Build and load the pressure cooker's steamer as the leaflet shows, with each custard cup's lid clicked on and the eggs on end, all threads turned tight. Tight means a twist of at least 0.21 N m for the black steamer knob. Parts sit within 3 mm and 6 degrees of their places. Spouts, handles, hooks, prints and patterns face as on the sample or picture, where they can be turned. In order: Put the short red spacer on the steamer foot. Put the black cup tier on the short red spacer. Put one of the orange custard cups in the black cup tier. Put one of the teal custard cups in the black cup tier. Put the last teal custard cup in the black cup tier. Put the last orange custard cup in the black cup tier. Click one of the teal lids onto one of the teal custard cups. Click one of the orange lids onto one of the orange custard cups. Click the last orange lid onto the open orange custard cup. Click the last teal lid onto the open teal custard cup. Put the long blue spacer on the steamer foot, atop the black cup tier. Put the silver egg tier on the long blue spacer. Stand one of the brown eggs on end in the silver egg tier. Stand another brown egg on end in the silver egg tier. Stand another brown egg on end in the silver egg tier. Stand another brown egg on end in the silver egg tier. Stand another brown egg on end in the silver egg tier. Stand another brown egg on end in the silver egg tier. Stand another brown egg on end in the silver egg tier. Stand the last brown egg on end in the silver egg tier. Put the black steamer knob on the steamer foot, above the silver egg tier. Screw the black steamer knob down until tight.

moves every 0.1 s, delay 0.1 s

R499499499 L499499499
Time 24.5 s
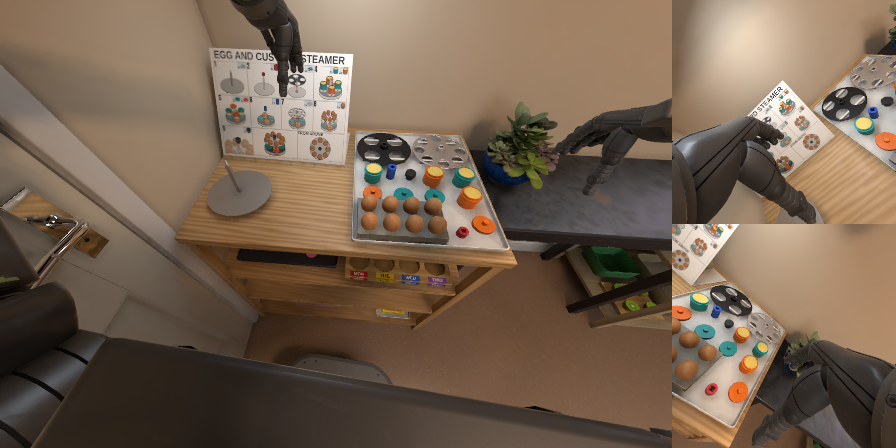C554 R595560320499600500514500599081t513490603i518589604m503590605r489590602l476588586e609499225 L479542359500600500485500401081t513510603i518411604m503410605r489410602l476412586e413503292 E508554

R499497499 L499498499
R499492499e500493501 L499493499e501494501
R500485499e500486501 L499486499e501486501
R500478499e500478501 L499478499e501479501
R499472498e500475501 L499471498e501475500
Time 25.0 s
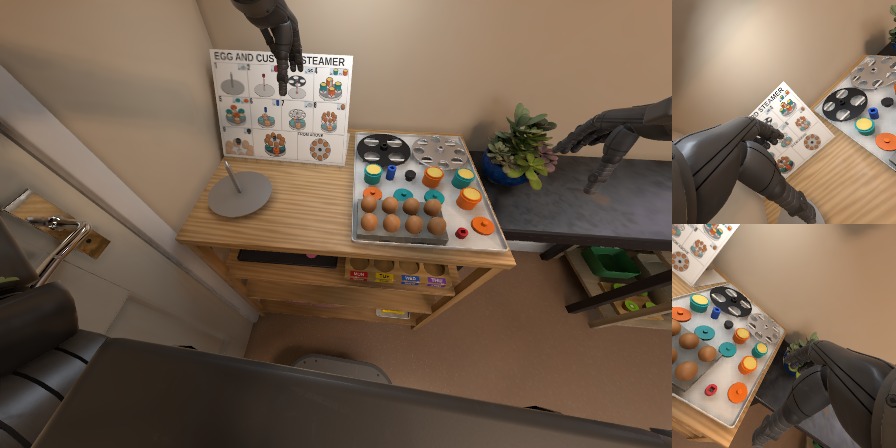C554 R595559320499600500514500599081t513490603i518589604m503590605r489590602l476588586e609497225 L479541359500600500485500401081t513510603i518411604m503410605r489410602l476412586e413502292 E508554

R499469499e500474500 L500468498e501474500
R499470499e500475501 L500470499e501474501
R499473499e500475501 L499474499e501475501
R499474499e500475501 L499475499e501475501
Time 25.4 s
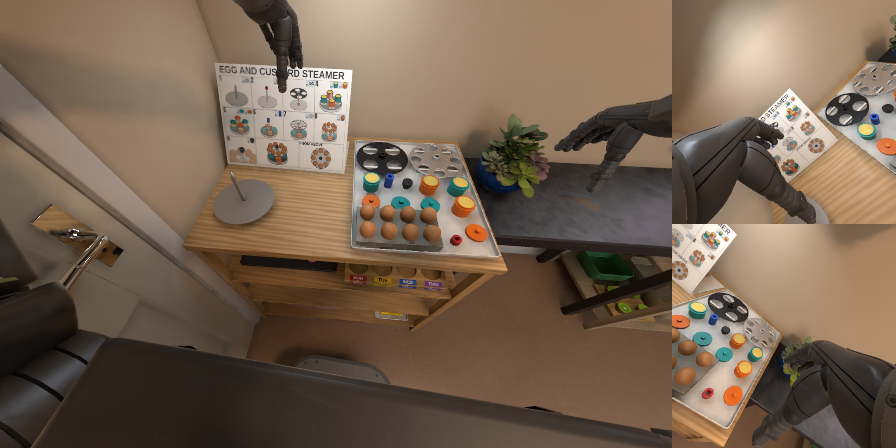C554 R595558320500600500514500599081t513490603i518589604m503590605r489590602l476588586e609497225 L479540359500600500485500401081t513510603i518411604m503410605r489410602l476412586e413501292 E508554

R499474499e500475501 L499474499e500475501
R500474499e500474501 L499474499e501475501
R500475499e500474501 L499475499e501475501
R500475499e500475502 L499476499e500475501
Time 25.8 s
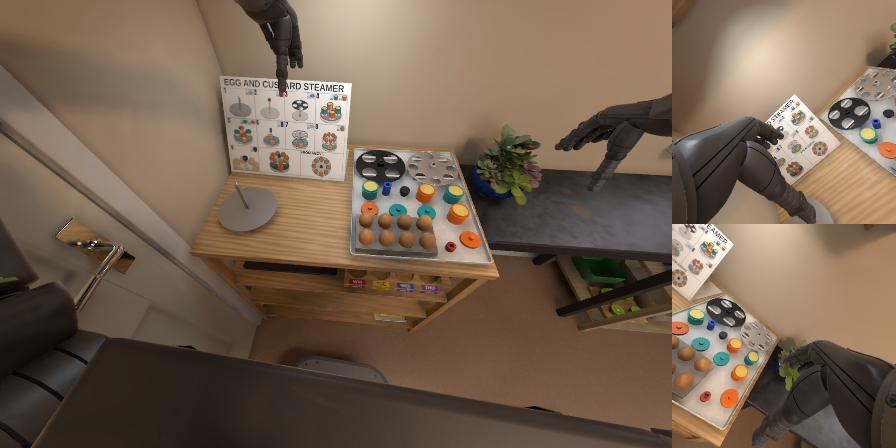C554 R595558320499600500514500599081t513490603i518589604m503590605r489590602l476588586e608499225 L479540359500600500485500401081t513510603i518411604m503410605r489410602l476412586e413502292 E508554

R499474499e500474501 L499474499e501475501
R499474499e500474501 L499474499e500475501
R499474498e500474501 L499474499e501475501
R499476498e500474502 L499476498e500475501
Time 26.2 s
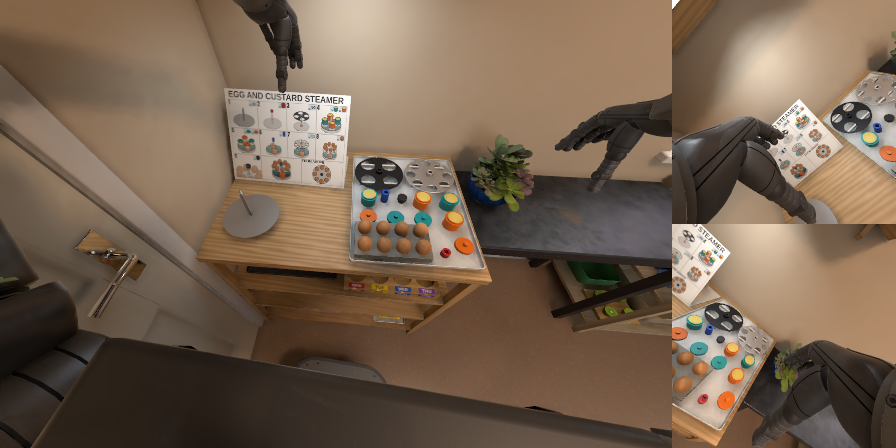C554 R595558320499600500514500599081t513490603i518589604m503590605r489590602l476588586e608497225 L479540359500600500485500401081t513510603i518411604m503410605r489410602l476412586e413501292 E508554

R499481499e500475503 L500481498e500477501
R499489499e500483503 L500489499e500485501
hold
hold
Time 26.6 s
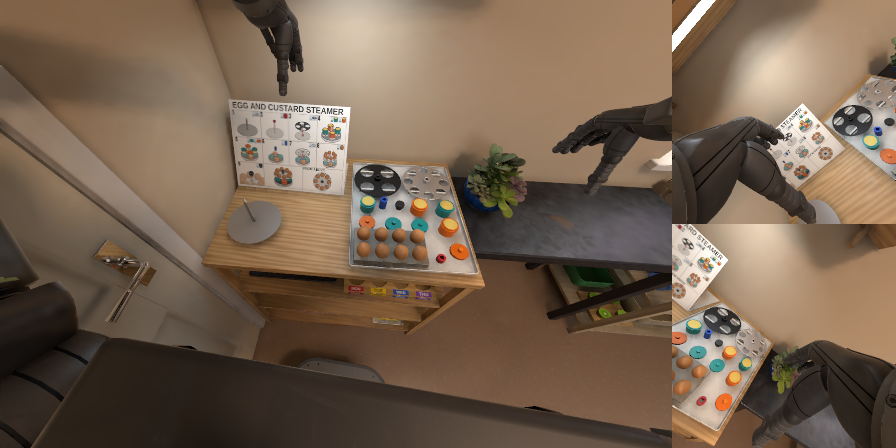C554 R595560320499600500514500599081t513490603i518589604m503590605r489590602l476588586e608498225 L480542359500600500485500401081t513510603i518411604m503410605r489410602l476412586e413503292 E508554

hold
L499498498
hold
hold
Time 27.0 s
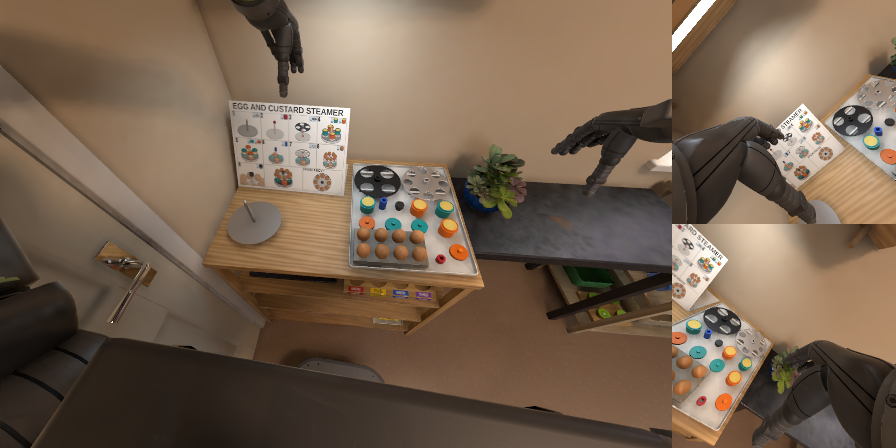C554 R595560320499600500514500599081t513490603i518589604m503590605r489590602l476588586e608498225 L479542359500600500485500401081t513510603i518411604m503410605r489410602l476412586e413503292 E508554

hold
Ri501500500r500489501l500497502
Rm501500500r500467495l501480506
Ri502500500m502500500r501449473l505453495
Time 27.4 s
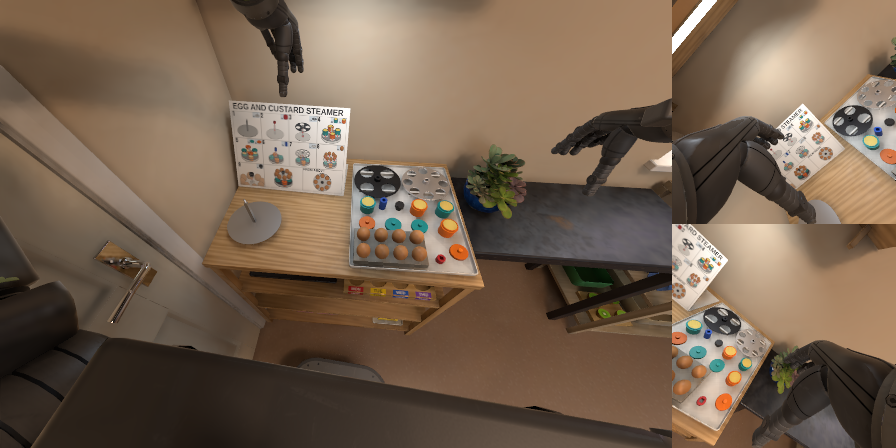C554 R595560320499600500514500599081t513490603i519589604m504590605r490565600l477574591e608498225 L479542359500600500485500401081t513510603i518411604m503410605r489410602l476412586e413503292 E508554

Rr502458459l506450470
Rr502480461l504469461
Rr501496482l501493471
hold
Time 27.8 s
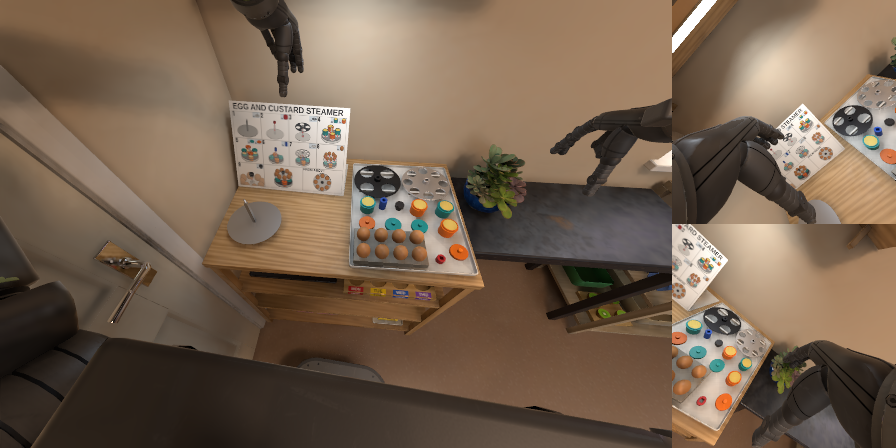C554 R595560320499600500514500599081t513489603i520589604m505590605r492533559l482532554e608498225 L479542359500600500485500401081t513510603i518411604m503410605r489410602l476412586e413503292 E508554

Rr500500498
Rr500500497l500500498 L500500499
Rr500500498l500500499 L502502499500502500500
Rr500500499 L506506498500504500500
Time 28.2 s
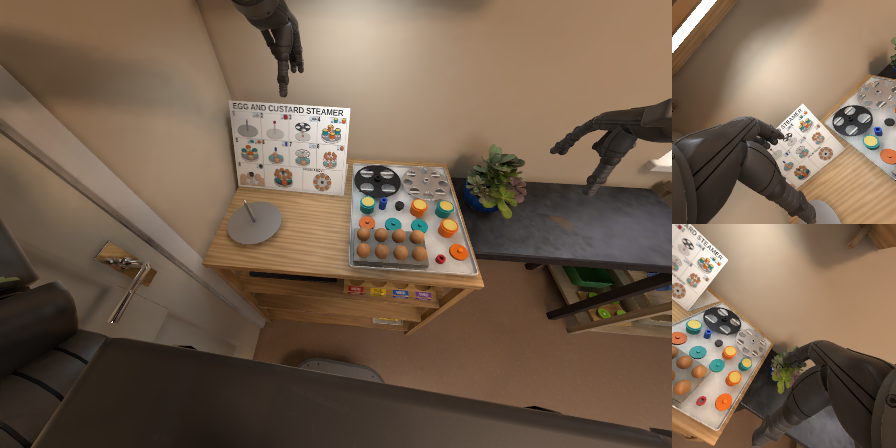C554 R595560320499600500514500599081t513489603i520589604m505590605r492533556l482533550e608498225 L480542359500600500485500401081t513510603i518411604m503410605r489410602l476412586e413503292 E508554

Rr500500499 L511510498500507500500e501510510
L516515497500510500500e502514514
L520519496499514500500e502519517
L524523495499517500500e503522519
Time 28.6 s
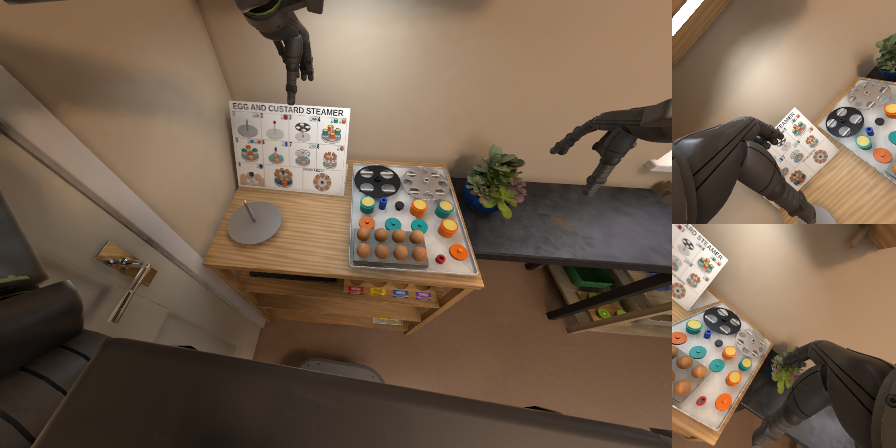C554 R595560320499600500514500599081t513489603i520589604m505590605r492533556l482533550e608498225 L485547358499600500474499403081t513510603i518411604m503410605r489410602l476412586e414507296 E508554

L529527493500519499500e503527521
L532529491500521497500e503532523
L534530489501523495500e503537523
L535530487502525494500e502543523
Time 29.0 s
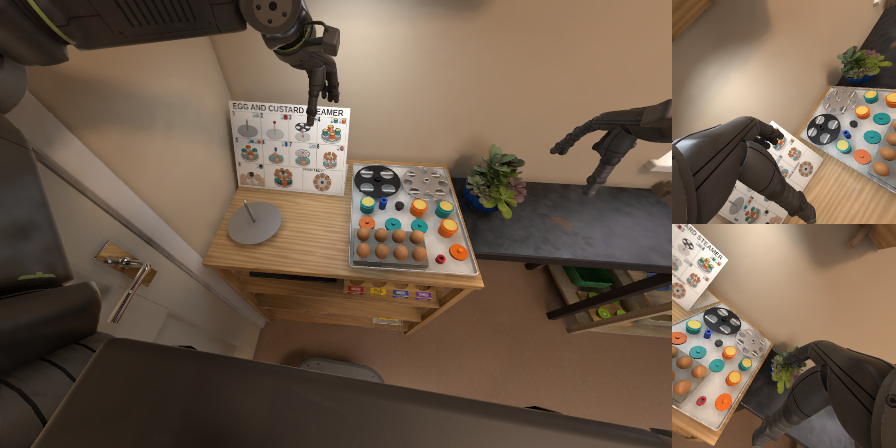C554 R595560320499600500514500599081t513489603i520589604m505590605r492533556l482533550e608498225 L498558355502600500448501415081t513510603i518411604m503410605r489410602l476412586e415517304 E508554

L536530485503526492500e502549522
L535529484504526490500e502554520
L533527483505525488500e500559516
L530523483507524486500e500563512
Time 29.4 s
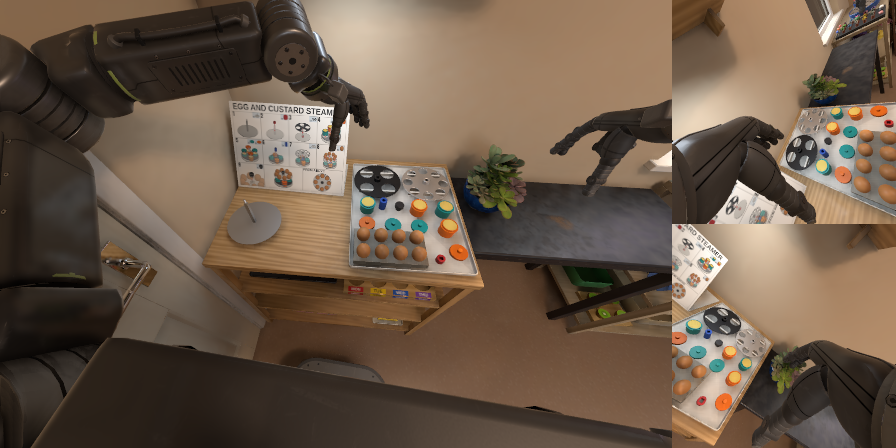C554 R595560320499600500514500599081t513489603i520589604m505590605r492533556l482533550e608498225 L509567351511599502427510432081t513510603i518411604m503410605r489410602l476412586e415534311 E508554

Re500500501 L525520485509522484500e498568507
L519517488511518482500e497572500
L512515492513515481500e495573493
L505513495514511480500e495573486
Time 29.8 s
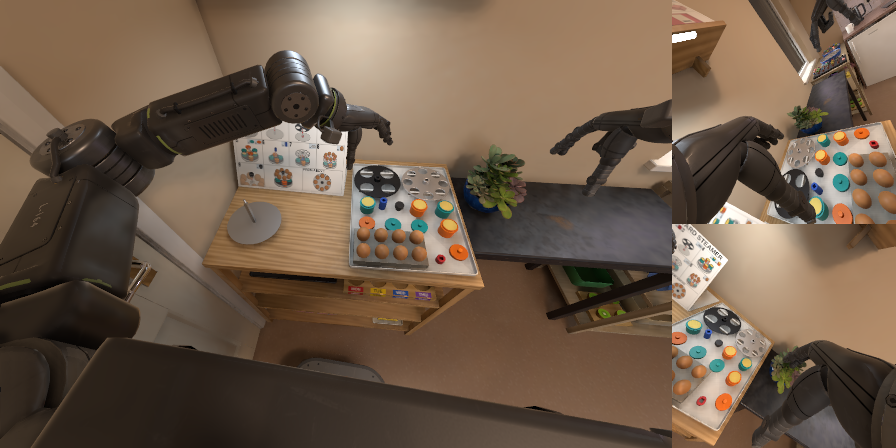C554 R595560320499600500514500599081t513489603i520589604m505590605r492533556l482533550e608498225 L518574347535593510417536456081t513510603i518411604m503410605r489410602l476412586e415558312 E508554

L499514497513507480500e495573479
L496517495510503480500e498572473
L496521491506501480500e502574466
L496524487500499479500e507573459
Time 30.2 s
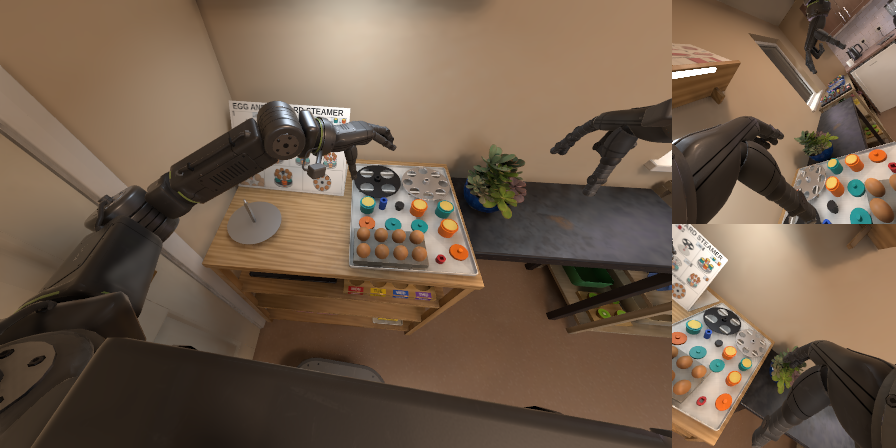C554 R595560320499600500514500599081t513489603i520589604m505590605r492533556l482533550e608498225 L518578345554582518425556465081t513510603i518411604m503410605r489410602l476412586e413583303 E508554

L496527483494497478500e511572451
L492529482490494477500e513568443
L486532484488491478500e514563435
L477535486487488479500e514555428
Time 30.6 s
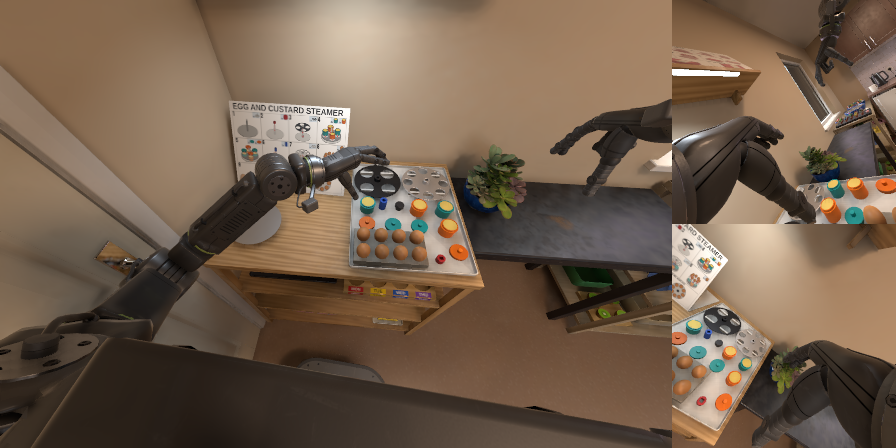C554 R595560320499600500514500599081t513489603i520589604m505590605r492533556l482533550e608498225 L516588340573567515445570455081t513510603i518411604m503410605r489410602l476412586e417607284 E508554

L468539488486484481500e513546422
L460543489486481484500e512536418
L454547488486479488500e511526416
L448550485486478492500e511516415
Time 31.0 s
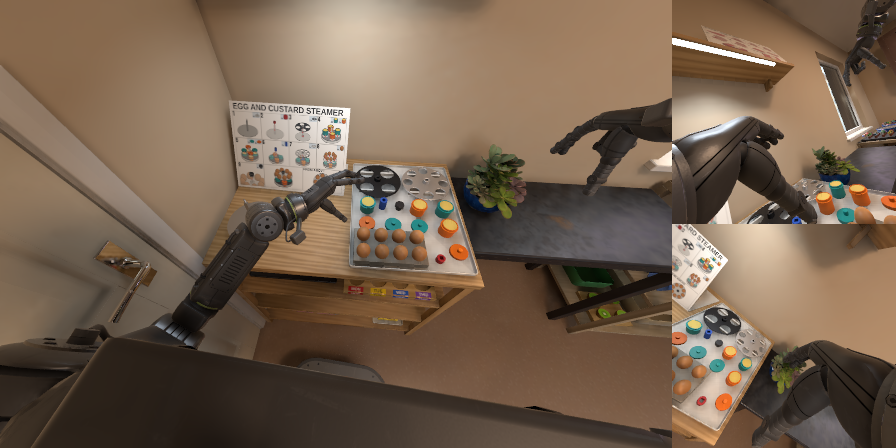C554 R595560320499600500514500599081t513489603i520589604m505590605r492533556l482533550e608498225 L502604336582553523474569432081t513510603i518411604m503410605r489410602l476412586e421621256 E508554

L444553481486477495500e511507416
L440554477487477498500e510499419
L439553472487478501500e510492423
L439550467487479504500e509486428
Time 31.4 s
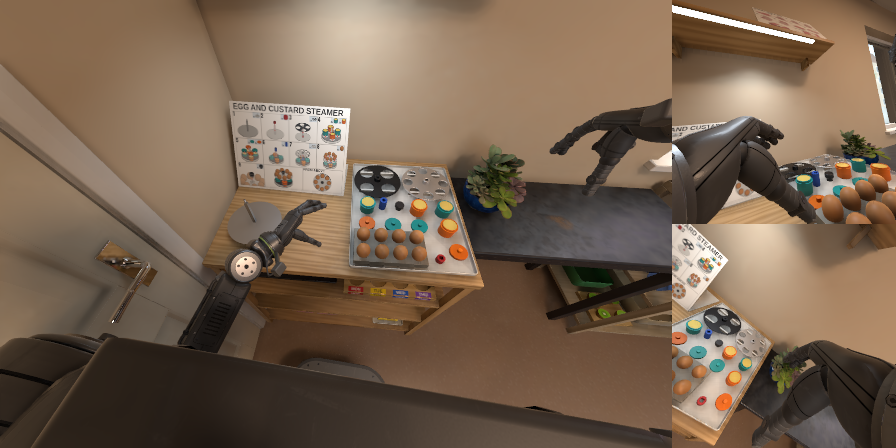C554 R595560320499600500514500599081t513489603i520589604m505590605r492533556l482533550e608498226 L484620330576555534494559420081t513510603i518411604m503410605r489410602l476412586e423622228 E508554

L442546463488480506500e509481434
L445542461488483507500e508477441
L450536460489485508500e507475448
L455531461490488508500e506475455
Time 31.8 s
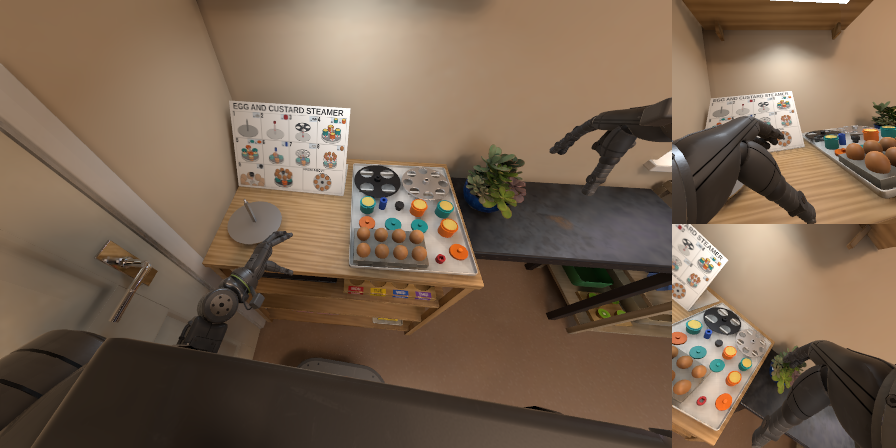C554 R595560321499600500514500599081t513489603i520589604m505590605r492533556l482533550e608498226 L461637316561567541509546412081t513510603i518411604m503410605r489410602l476412586e426614206 E508554

L461526463491490508500
L467521467492492507500
L473516471493493507500
L479511477495495505500e505485481
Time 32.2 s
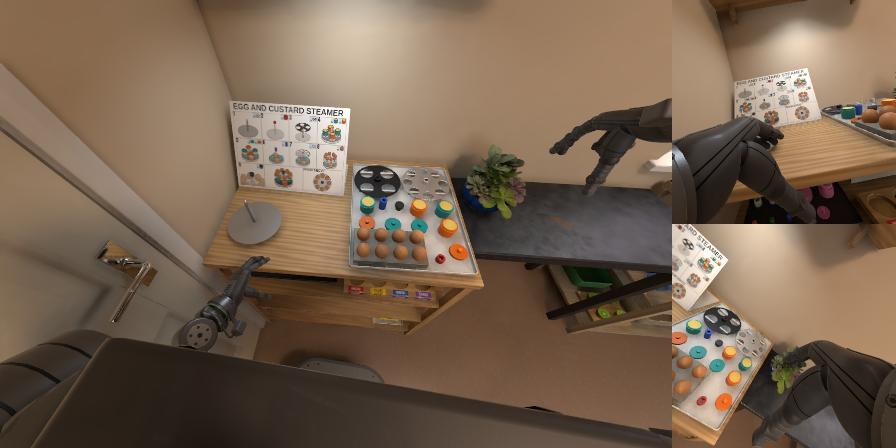C554 R595560321499600500514500599081t513489603i520589604m505590605r492533556l482533550e608498226 L450644306552575541514539409081t513510603i518411604m503410605r489410602l476412586e426606195 E508554

L485508483496497504500
L490505490
L495502495499499501500
hold
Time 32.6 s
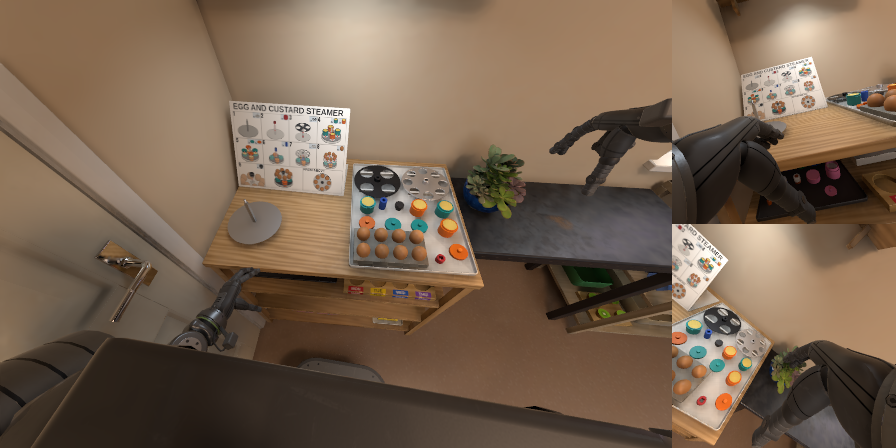C554 R595560321499600500514500599081t513489603i520589604m505590605r492533556l482533550e608498226 L446646301548578539515537408081t513510603i518411604m503410605r489410602l476412586e427603191 E508554

hold
R500500498i500499500
R502506492500498501500t500506501i500491501m500494500
R505513483500496502500t500511501i500486501m500488500
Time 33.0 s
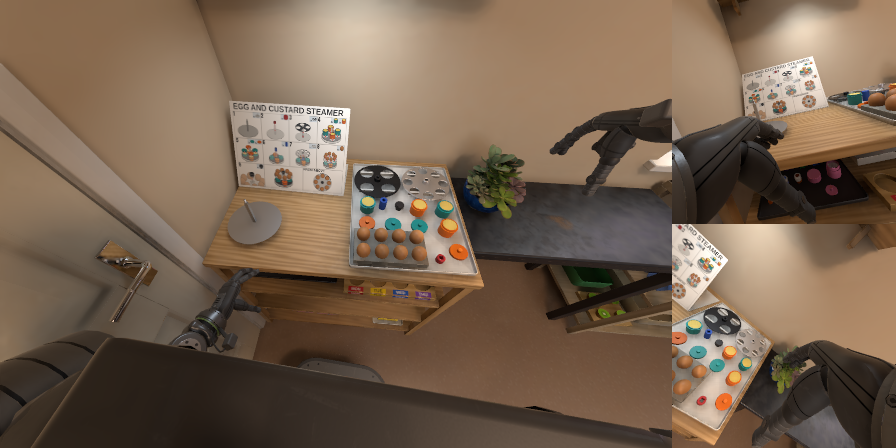C554 R595560320499600500514500599081t513491604i520585605m505588605r492533556l482533550e609499225 L446646301548578540516537408081t513510603i518411604m503410605r489410602l476412586e427603191 E508554

R509524471500493504500t500512501i500487500m500488500
R512533461499491505500t500512500i500488500m500488500
R513539455499489506500t500512500i500494500m500488500e519540457
R513542452499488506500t500506500i500495500m500490500e510535456
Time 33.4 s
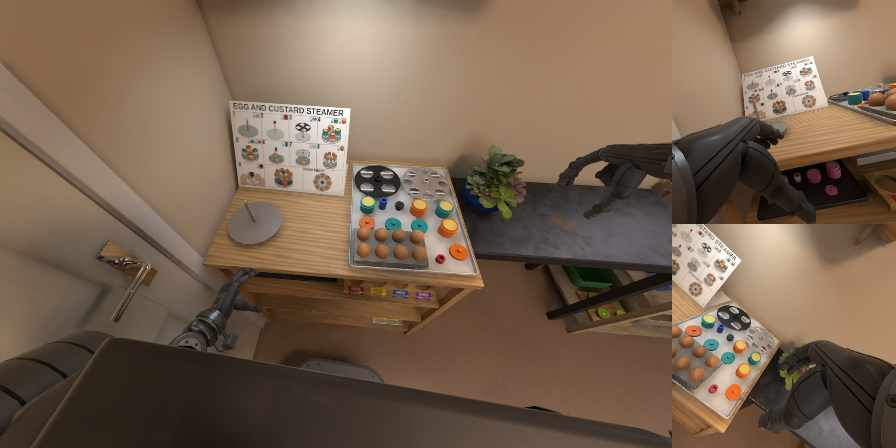C554 R599571308494600499504501600051t513507605i520570605m505572605r492533556l482533550e616511214 L446646301548578540516537408081t513510603i518411604m503410605r489410602l476412586e427603191 E508554

R513544451499487507500t500505500i500496500m500495500e502527457
R513544451498487507500t500504500i500498500e498524460
R514544451498488507500t501520497i499491499m500492498r500501498l500500498e496523463
R514543450498488506500t500502500i500499500m500499500r500501500l501500500
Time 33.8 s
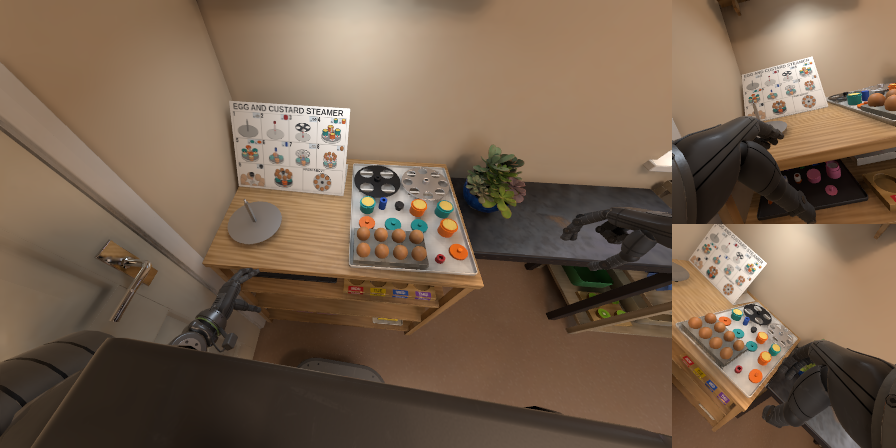C554 R605588289485599497487501599030t513520604i519563605m505563604r492534555l482533549e616520199 L446646301548578540516537408081t513510603i518411604m503410605r489410602l476412586e427603191 E508554

R515543450499488506500
R515543451499488506500r500500501l500500501
R514541454499488506500
R512537458499489506500
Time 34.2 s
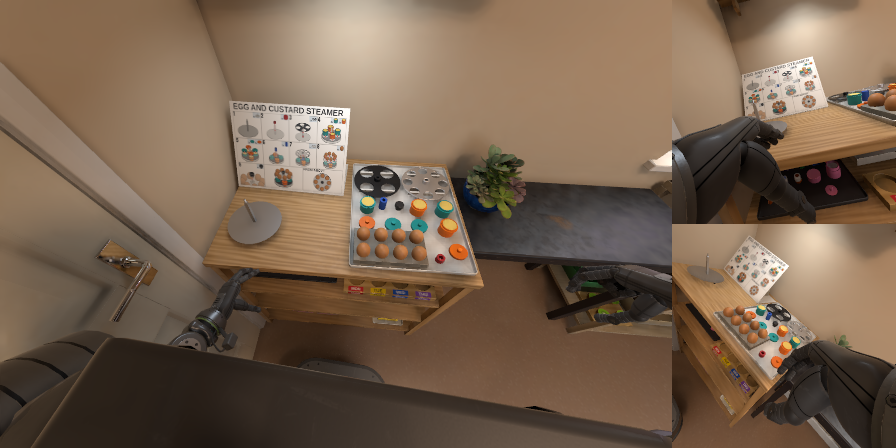C554 R609601275479598494474500597039t513513605i520565605m505566605r492534556l482533550e614529189 L446646301548578540516537408081t513510603i518411604m503410605r489410602l476412586e427603191 E508554

R510530466499491505500
R507522474498494503500
R505514483498496502500
R503509490
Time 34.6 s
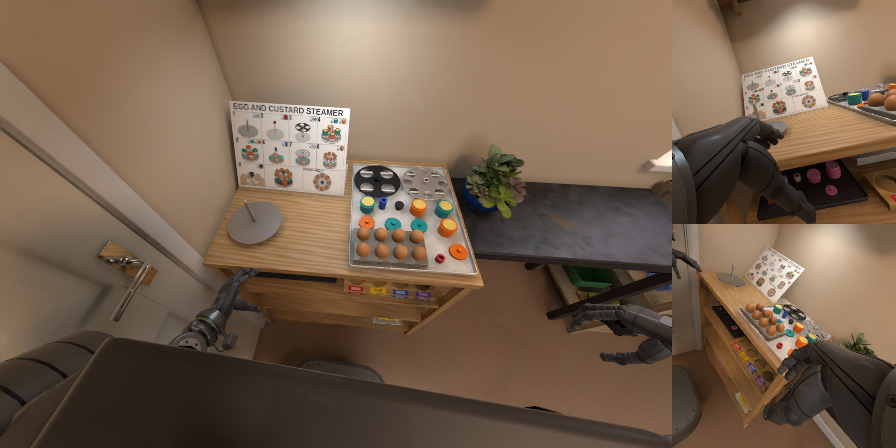C554 R612610264474596491466500594040t513513605i520565605m505566605r492534556l482533550e613533185 L446646301548578540516537408081t513510603i518411604m503410605r489410602l476412586e427603191 E508554

R501504495
R500502498500499500500
hold
hold
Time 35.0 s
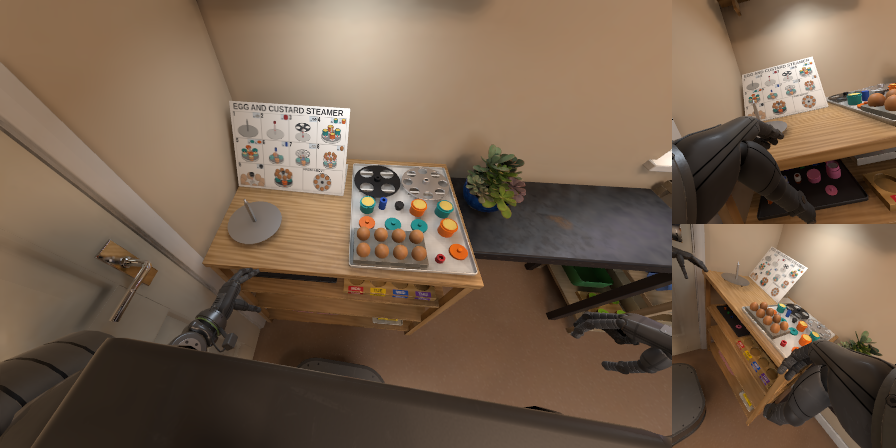C554 R612611263474596491465499594040t513513605i520565605m505566605r492534556l482533550e613534185 L446646301548578540516537408081t513510603i518411604m503410605r489410602l476412586e427603191 E508554

hold
hold
hold
R499499501
R498499501
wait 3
E498501
E481505
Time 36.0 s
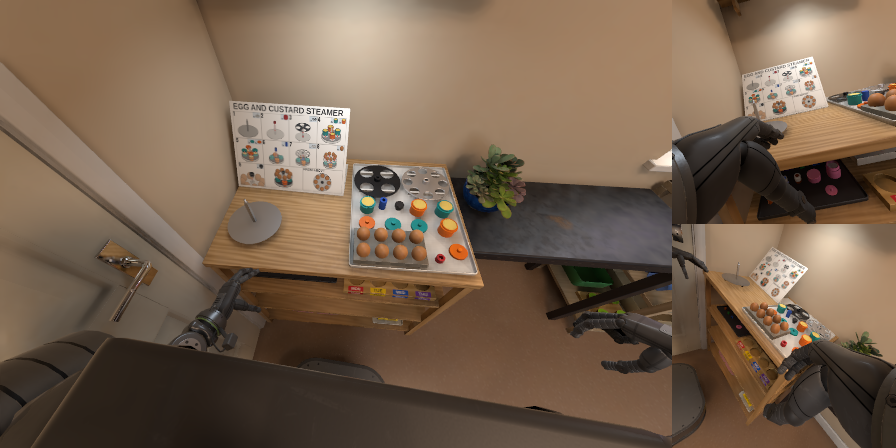C554 R612611263474596491465499594040t513513605i520565605m505566605r492534556l482533550e613534185 L446646301548578540516537408081t513510603i518411604m503410605r489410602l476412586e427603191 E508554

E453512
E426519
E415522
E428519
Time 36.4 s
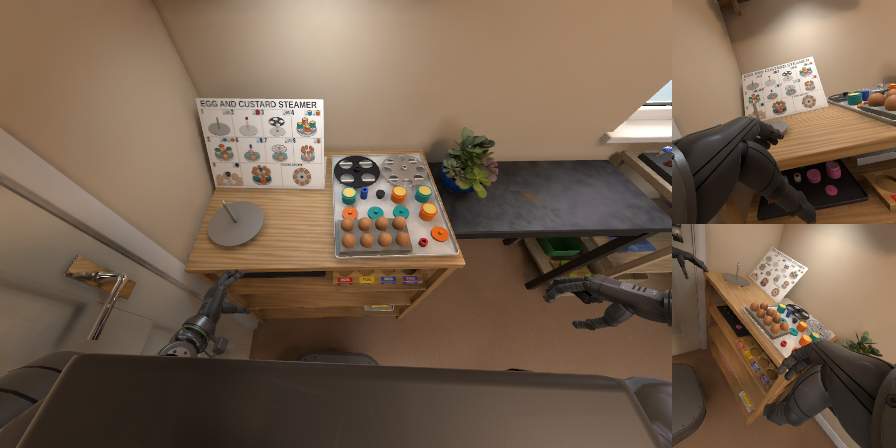C557 R603610286476596486447499585040t513513605i520565605m505566605r492534556l482533550e620533210 L433645290539578549534537413081t513510603i518411604m503410605r489410602l476412586e437602178 E497557

hold
hold
hold
hold
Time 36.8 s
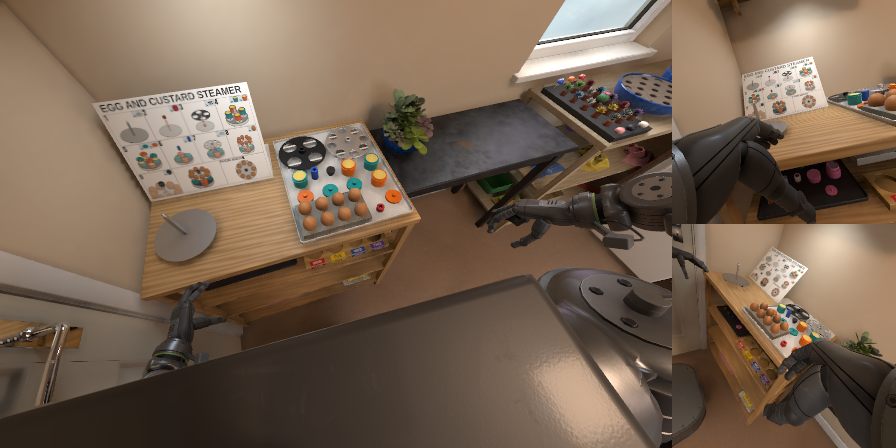C560 R591609306480596481431499572040t513513605i520565605m505566605r492534556l482533550e622532235 L423644276528578555550537422081t513510603i518411604m503410605r489410602l476412586e448601168 E485560

hold
hold
hold
B502500503
B509502514
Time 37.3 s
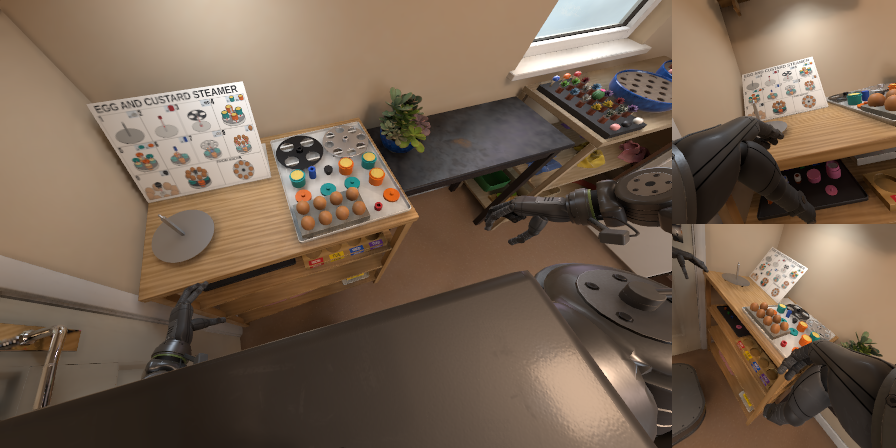C560 R590609307480596481431499572040t513513605i520565605m505566605r492534556l482533550e622532236 L423644276528578555551537422081t513510603i518411604m503410605r489410602l476412586e448601168 E485560

B520505530
B532507546
B540509558
B544511565
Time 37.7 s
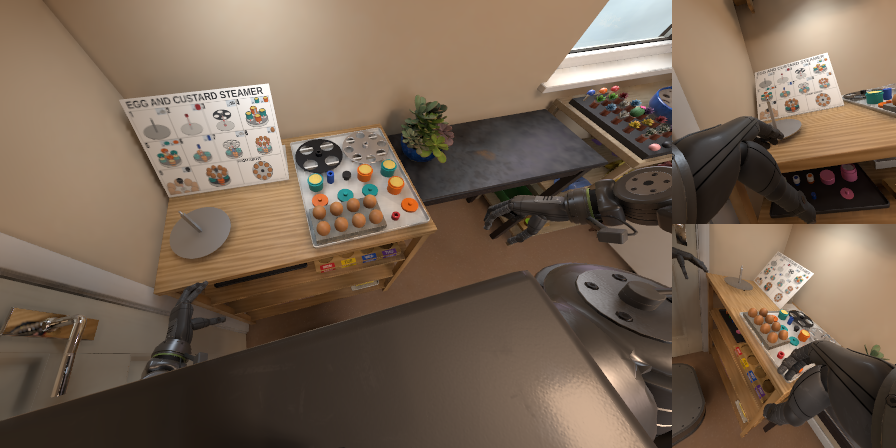C560 R590609307480596481431499572040t513513605i520565605m505566605r492534556l482533550e622532237 L422644277528578555551537422081t513510603i518411604m503410605r489410602l476412586e448602169 E485560

B544512566
B541510561
B533508550
B523506535
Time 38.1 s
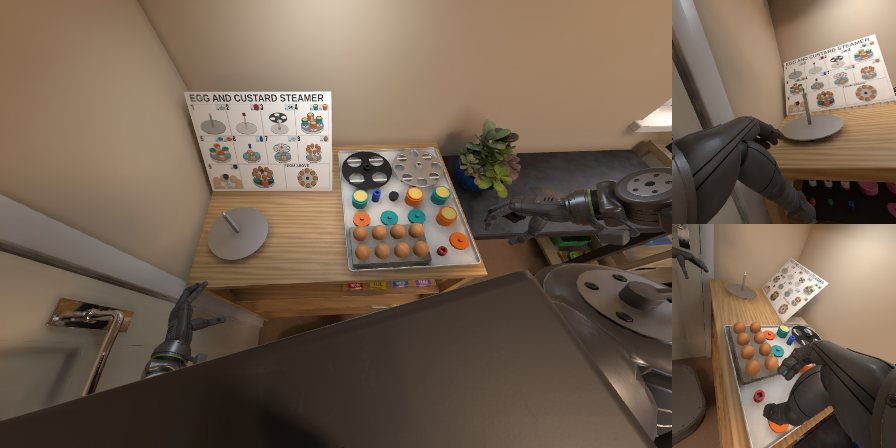C560 R590609306480596481431500572040t513513605i520565605m505566605r492534556l482533550e624532231 L423644275528578555551536422081t513510603i518411604m503410605r489410602l476412586e449601166 E485560

B512503518
hold
hold
hold
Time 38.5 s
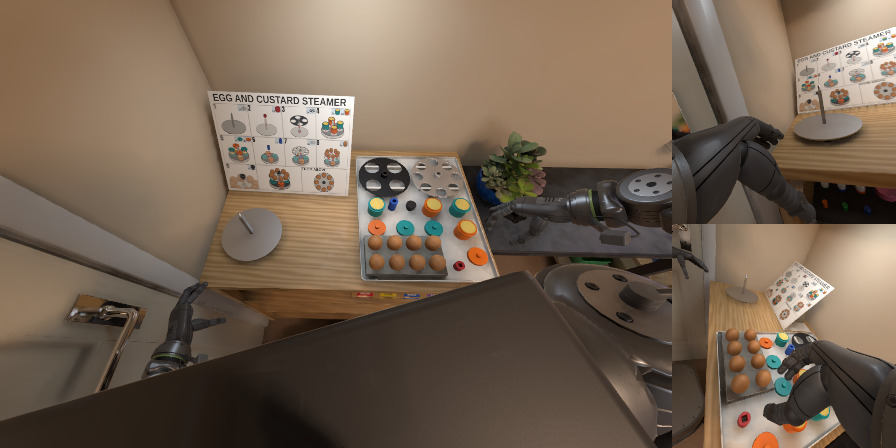C560 R590609306480596481431499572040t513513605i520565605m505566605r492534556l482533550e622532235 L423644276528578555551537422081t513510603i518411604m503410605r489410602l476412586e448601167 E485560

hold
hold
hold
hold
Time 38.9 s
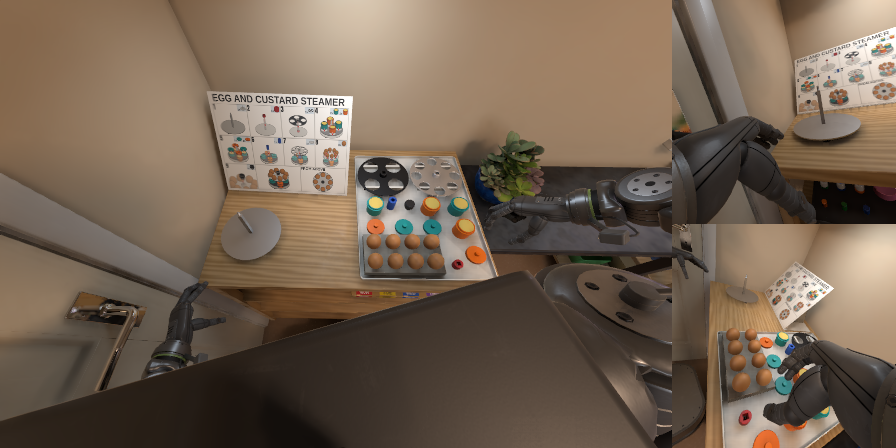C560 R590609306480596481431500572040t513513605i520565605m505566605r492534556l482533550e622532235 L423644276528578555551537422081t513510603i518411604m503410605r489410602l476412586e449601167 E485560

hold
R498496499 L503503496499503499500e485494494
R496497499 L506507493499505498500
R495514499 L511513490498509496500
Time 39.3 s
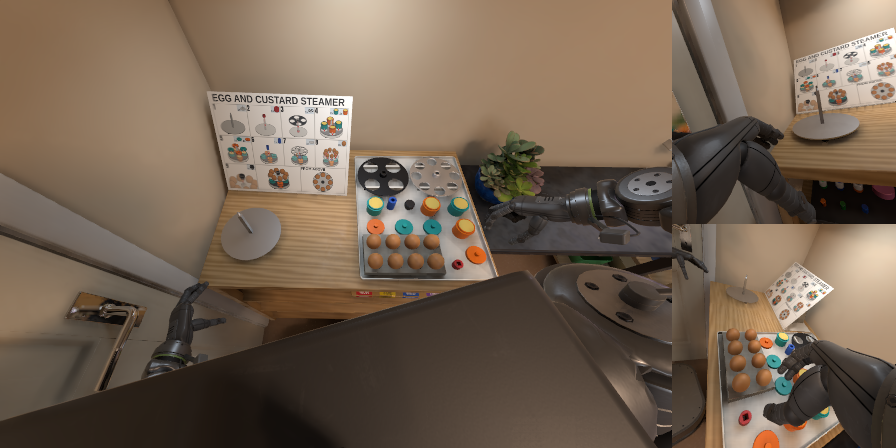C560 R590609306480596481431499572040t513513605i520565605m505566605r492534556l482533550e622532235 L424645275530579554549536420081t513510603i518411604m503410605r489410602l476412586e444599166 E485560

R494535499 L513516488497511495500
R496553499 L515518489496512494500
R498560499 L515519492496511495500
R499558500500500499500 L513517495497510495500
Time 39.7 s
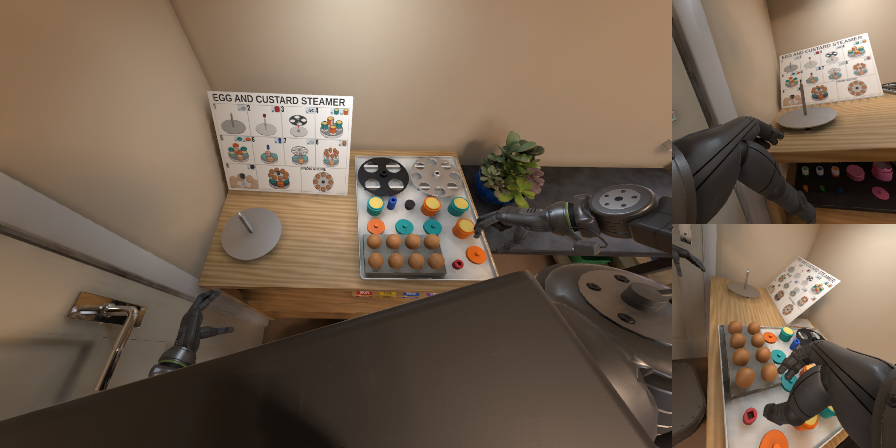C560 R589624306479596481431499572040t513513605i520565605m505566605r492534556l482533550e624538242 L429651271542578546540530413081t513510603i518411604m503410605r489410602l476412586e431595164 E485560

R499551500 L510515497498508496500
R499540500 L506511499499506497500
R499530499 L503507499499504499500
R499520499 L502503499
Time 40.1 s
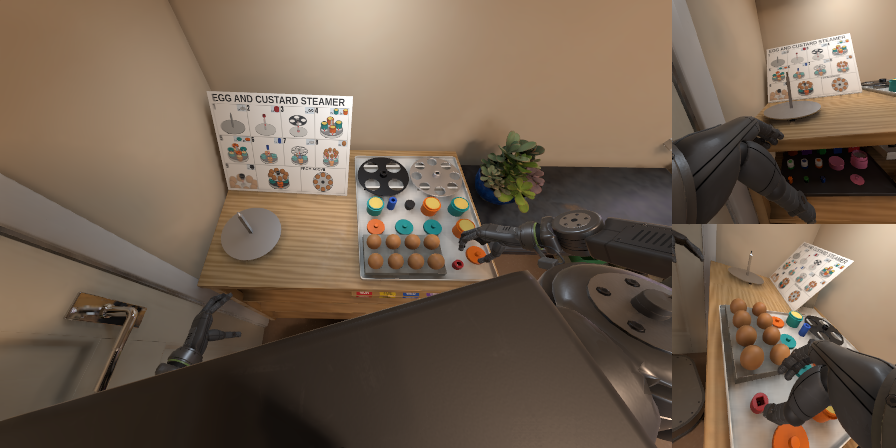C560 R589640306480596481431500572040t513513605i520565605m505566605r492534556l482533550e625545249 L433655270548577541534527410081t513510603i518411604m503410605r489410602l476412586e428596166 E485560

R499512500
R499506500
hold
hold
